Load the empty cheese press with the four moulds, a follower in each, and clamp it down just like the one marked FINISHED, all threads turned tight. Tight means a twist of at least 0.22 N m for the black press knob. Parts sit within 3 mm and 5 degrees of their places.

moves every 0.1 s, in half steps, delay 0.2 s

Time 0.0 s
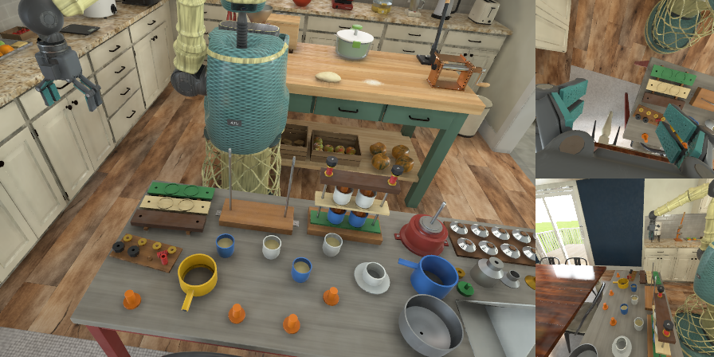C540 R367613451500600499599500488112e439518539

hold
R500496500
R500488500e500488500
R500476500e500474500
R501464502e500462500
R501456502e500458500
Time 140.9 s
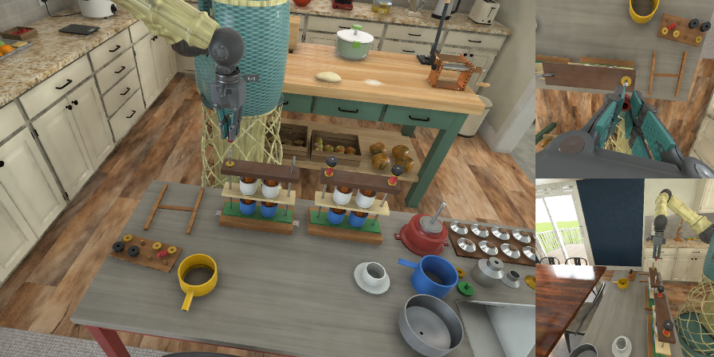C540 R478622442503600499405503531012e370519474

R503500500
hold
hold
hold
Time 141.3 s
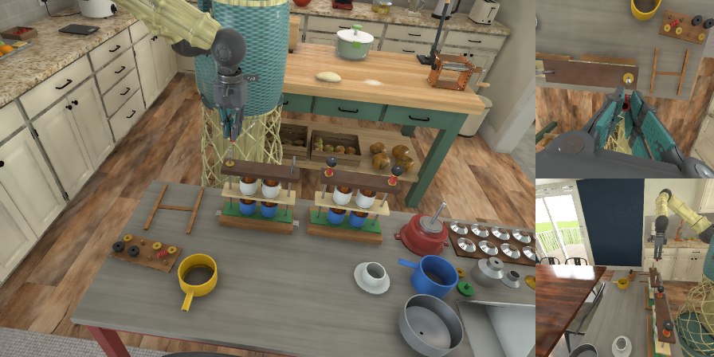C540 R479622443503600499405503531012e370519474

hold
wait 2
R497500490
R493502478
R491508472
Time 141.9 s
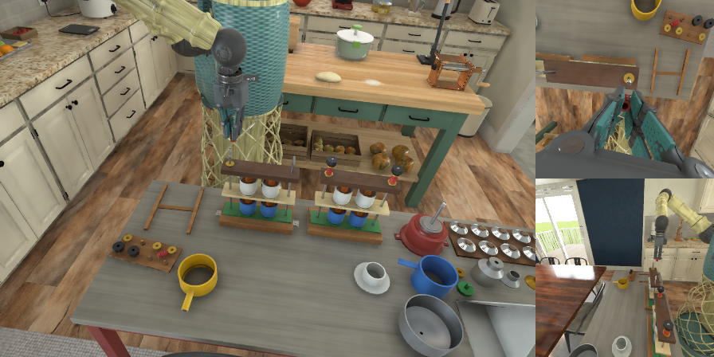C540 R479622443503600499405503531012e370519474

R489514473497500500500
R495516484
R499514496
R501514502
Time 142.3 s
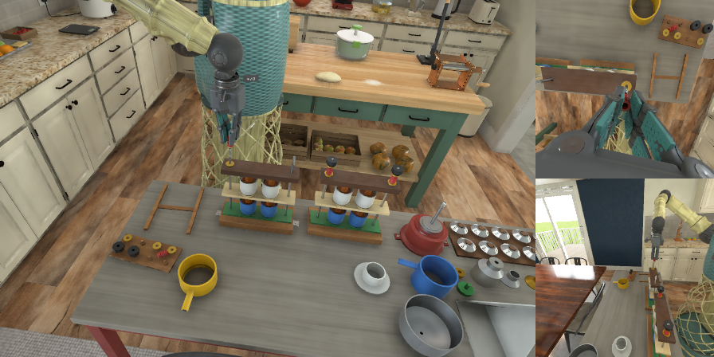C540 R477624438503600499405504531012e369521473

R501516502
R500522500
R498526501e501514489
R498526501
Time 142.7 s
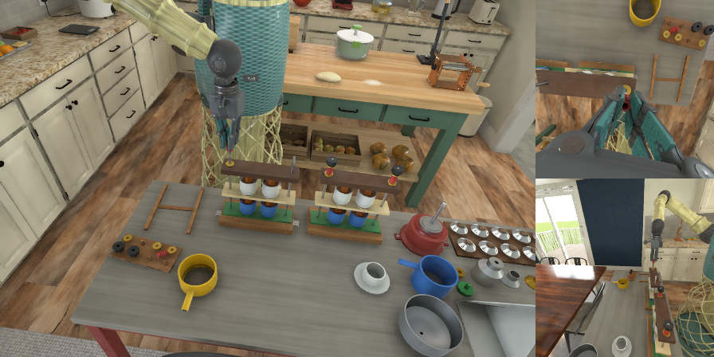C540 R477628437503600498405504531012e370522471

R500526500
R501530502501500504500
R503532500503500508500
R503528500
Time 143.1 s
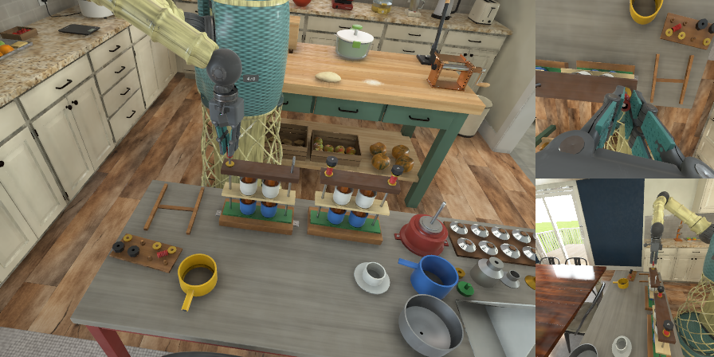C540 R477634437503600498405504531012e372524469

R503520500501500502513
R500510500
hold
hold
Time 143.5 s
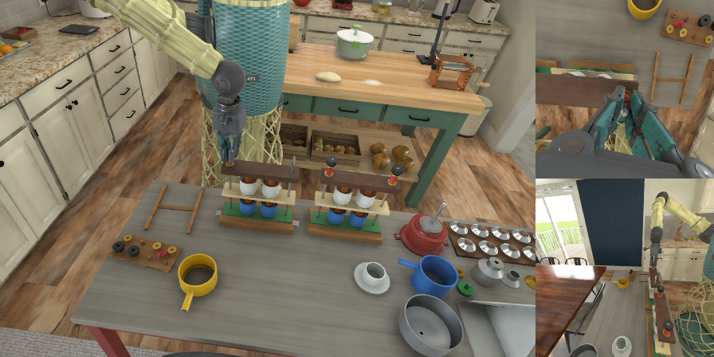C540 R477639437500600500405500531025e375525466

hold
hold
R501484502
R501468502e491492512
R500448500e486488518
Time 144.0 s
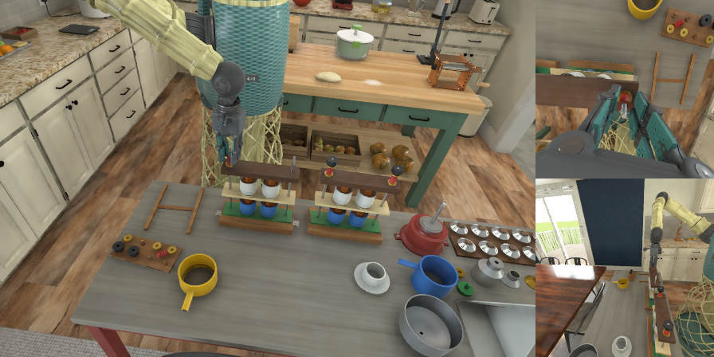C540 R477639437500600500405500531026e375524467

R495438497e483484524
R472444481500496500500e467494526
R447462465501494502500e447512523
R426498451501492502500e440532514
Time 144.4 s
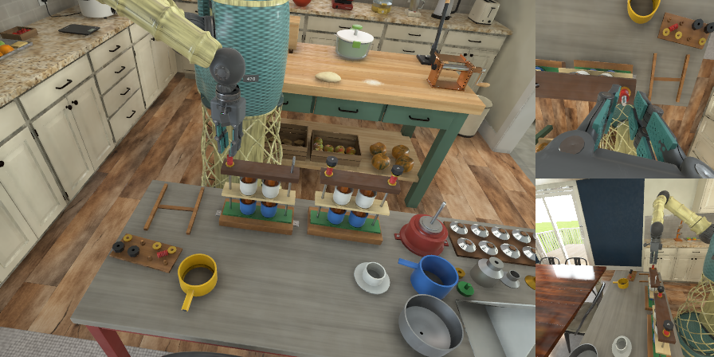C540 R476628436500600499405501531026e370522472

R417530443500490500507e441544508
R419556442500490500500e447552501
R424570445498488501500e456554496
R432580452498488501500e463554491
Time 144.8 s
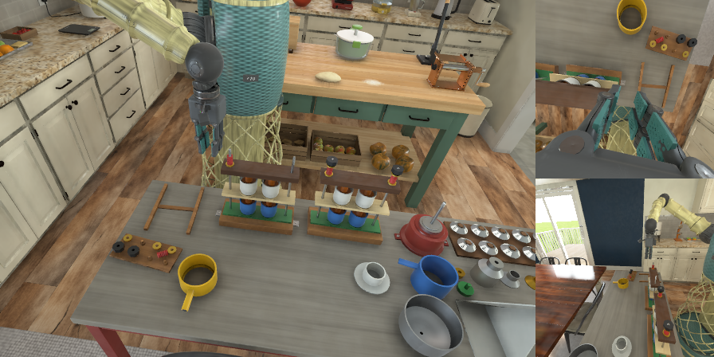C540 R460629426501600500403501525032e357531474

R434588455498486501500e470554488
R438592457498486501500e477550487
R441598460500488500500e480556485
R445598462500488500500e485554484
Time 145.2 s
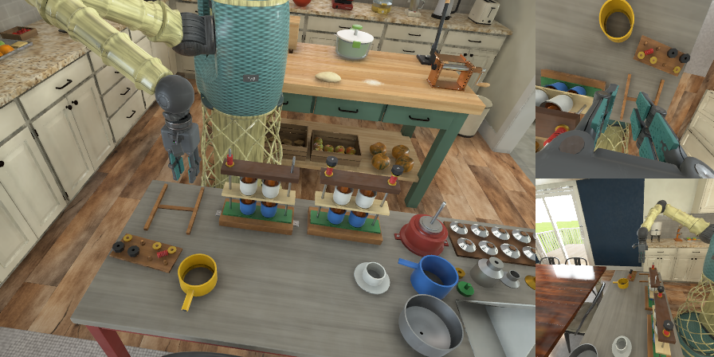C540 R445647415500600500401500515033e350542472

R449600464498488501500e491550482
R451598467498488501500e494548482
R455592469498490501500e492550483
R462578474497492500500
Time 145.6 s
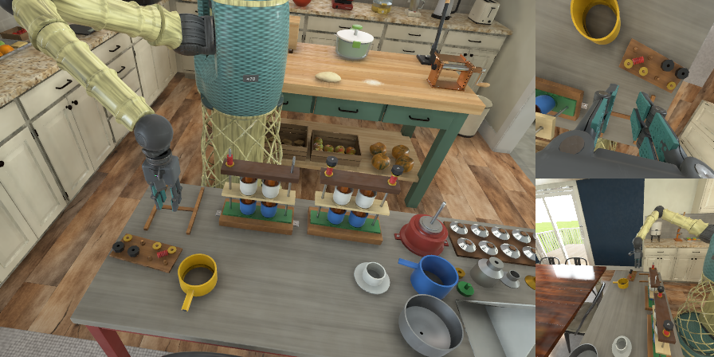C540 R434665408500600501400500508033e348551469

R472562481497494500500
R483540488
R491522495500498500500
R498508497
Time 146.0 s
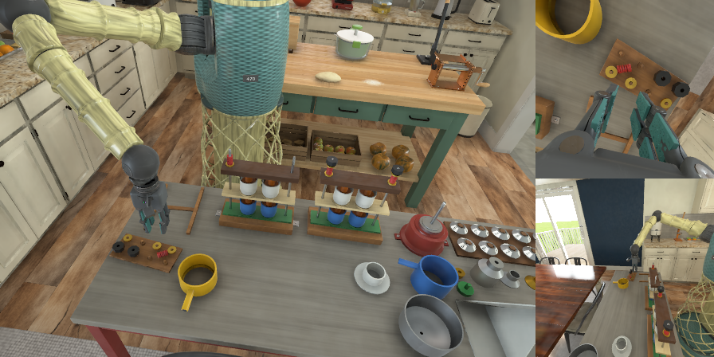C540 R425683402500600500400500501033e347561466

hold
R500500500
hold
R501500502
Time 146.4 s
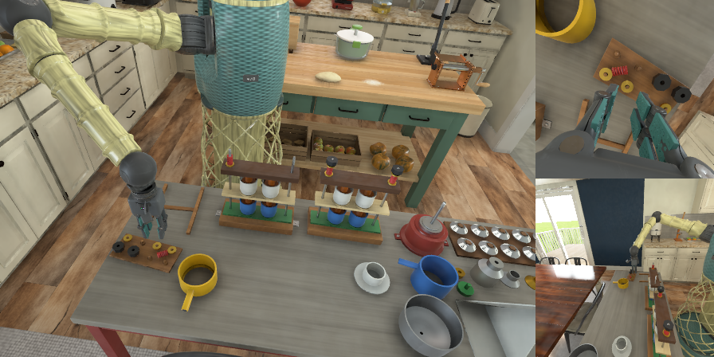C540 R424685401500600500400500501033e347562465

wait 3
R501508502
R501520502
R501536502
R503544500e509522485
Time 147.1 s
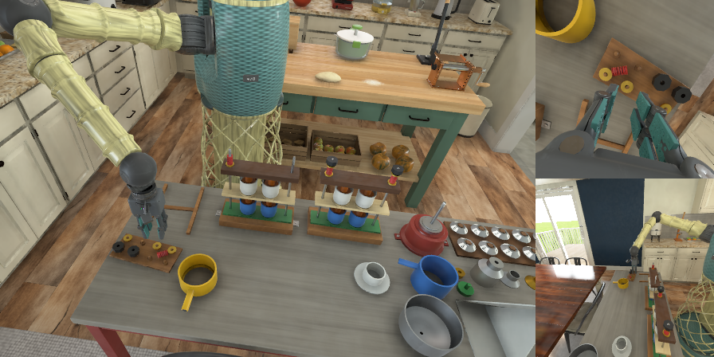C540 R424687401500600500400500501033e348562464

R503542500e507524487
R501534502
R501524502
R500514500
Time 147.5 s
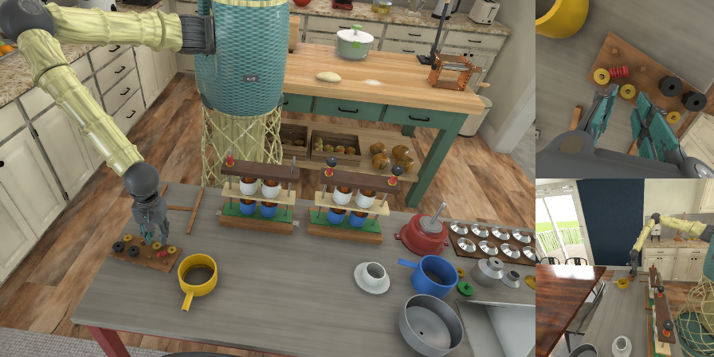C540 R424695401500600500400500501033e350567461

R500506500
hold
hold
R501498502500500500483
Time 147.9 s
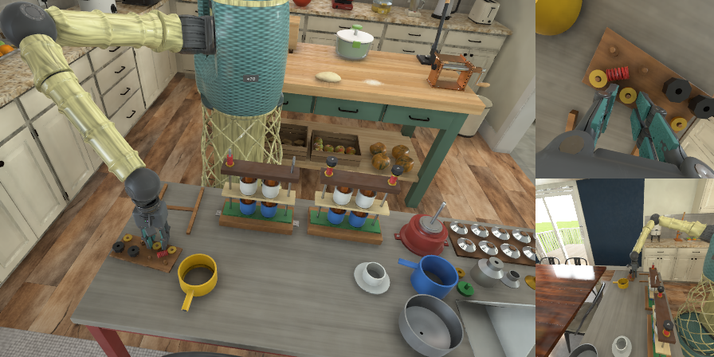C540 R424699401500600500400500501033e350567461

hold
hold
hold
hold
